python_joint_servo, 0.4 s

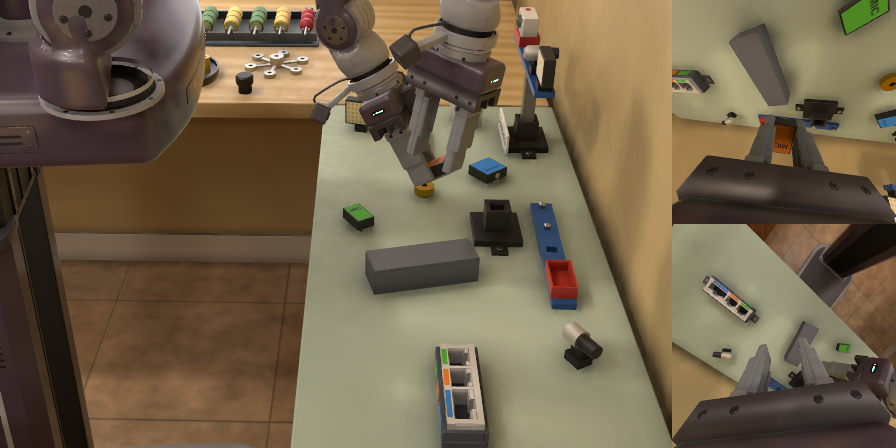R joints -5 25 29 90 -1 47 -40, 425 -157 245, -18 -3 -98, -71 69 11, 40. L joints -28 27 51 94 2 -23 8, 436 -6 139, 46 -23 -86, 32 94 -8, 27. Torso joints 812. Base. Camera 252 -1147 772, 5 85 -53, 100 -6 -1
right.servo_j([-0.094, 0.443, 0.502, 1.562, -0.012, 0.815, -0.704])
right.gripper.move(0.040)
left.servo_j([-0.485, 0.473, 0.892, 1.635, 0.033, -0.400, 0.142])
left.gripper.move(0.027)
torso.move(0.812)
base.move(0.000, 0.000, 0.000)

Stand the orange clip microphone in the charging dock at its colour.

right.servo_j([-0.094, 0.443, 0.502, 1.562, -0.011, 0.815, -0.704])
left.servo_j([-0.648, 0.508, 1.068, 1.566, 0.017, -0.991, 0.140])
left.gripper.move(0.000)
